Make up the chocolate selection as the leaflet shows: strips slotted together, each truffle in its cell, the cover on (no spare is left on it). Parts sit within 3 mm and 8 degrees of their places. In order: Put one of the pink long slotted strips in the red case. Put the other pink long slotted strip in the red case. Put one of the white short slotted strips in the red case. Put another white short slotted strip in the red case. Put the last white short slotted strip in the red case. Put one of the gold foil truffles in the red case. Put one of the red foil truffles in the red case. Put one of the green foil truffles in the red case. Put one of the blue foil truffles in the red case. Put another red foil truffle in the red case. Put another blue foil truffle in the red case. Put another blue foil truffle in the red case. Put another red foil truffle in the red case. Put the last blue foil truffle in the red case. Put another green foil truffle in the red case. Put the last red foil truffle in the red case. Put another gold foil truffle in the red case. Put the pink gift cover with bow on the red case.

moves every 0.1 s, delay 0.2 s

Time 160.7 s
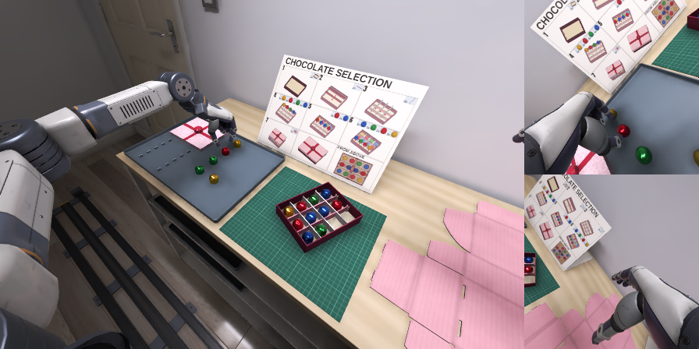C544 R606550310500600500526500597096t515488623i521606624m504606625r487607622l472604602e640539224 L469603396499600500418499442019t515476624i515429626m506456574r490460566l478461560e401556319 E515544

hold
L499506500
L499512500
L499516500
L499515500
L500513499
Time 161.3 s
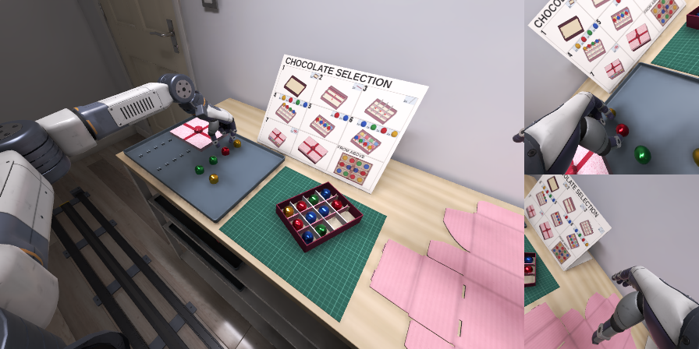C544 R606550310500600500526500597096t515488623i521606624m504606625r487607622l472604602e640539225 L469605396499600499418499442019t515476624i515429626m506456574r490460566l478461560e401557319 E515544

L500511499
L500507500
hold
L500500500
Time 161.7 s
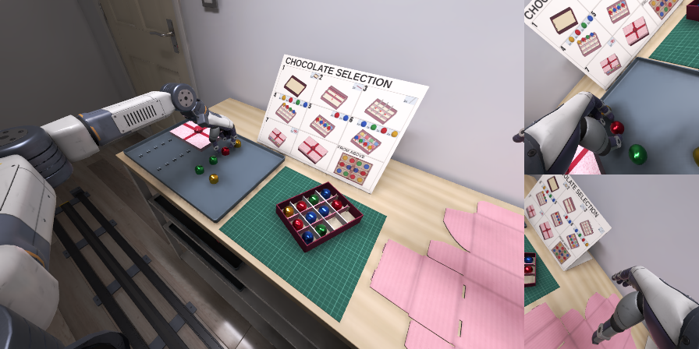C544 R605550310500600500526500597096t515488623i521606624m504606625r487607622l472604602e640539225 L469611396499600499418499442019t515476624i515429626m506456574r490460566l478461560e400559318 E515544

Lt500496500i500505500
hold
Lt500496500i500505500
Lt500496500i500505500
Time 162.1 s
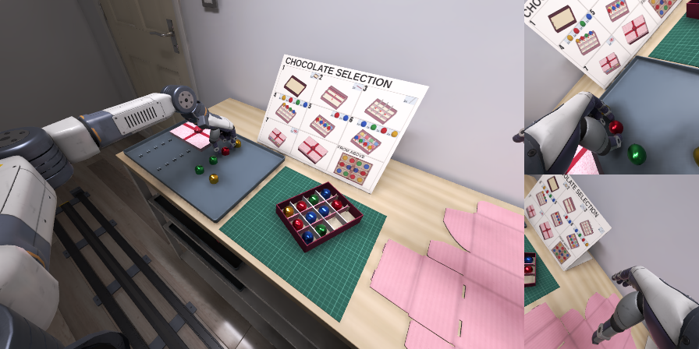C544 R605550310500600500526500597096t515488623i521606624m504606625r487607622l472604602e640539225 L469611396499600499418499442016t515475624i515431626m506456574r490460566l478461560e401559318 E515544

Li501505500
Lt500498500i500504499
Lt500493498i501509497m500500498r500500498l501500498
Lt501487496i502513495m500500497r500500497
L500499500t501486496i502513496l501500497
